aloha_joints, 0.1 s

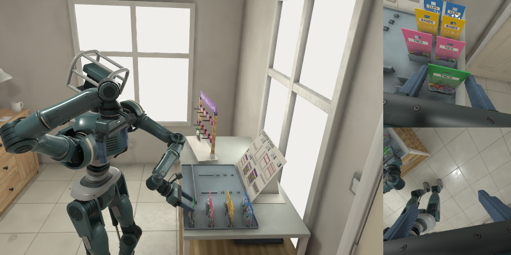R joints 166 57 -129 97 -50 114 -145, 333 -338 509, 1 0 -100, 0 -100 0, 110. L joints 71 -1 -101 86 22 -101 -68, 511 -32 117, 76 29 -59, 36 -93 0, 69. Torso joints 491. Base. Camera 815 -1016 933, -28 88 -38, 95 32 3
[1.240, -0.025, -1.758, 1.506, 0.379, -1.763, -1.181, 0.62, 2.901, 0.993, -2.243, 1.696, -0.874, 1.998, -2.524, 1.00, 0.491, 0.000, 0.000, 0.000]

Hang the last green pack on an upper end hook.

[1.300, 0.017, -1.733, 1.599, 0.429, -1.813, -1.190, 0.59, 2.902, 0.989, -2.242, 1.693, -0.872, 2.000, -2.525, 1.00, 0.489, 0.000, 0.000, 0.000]
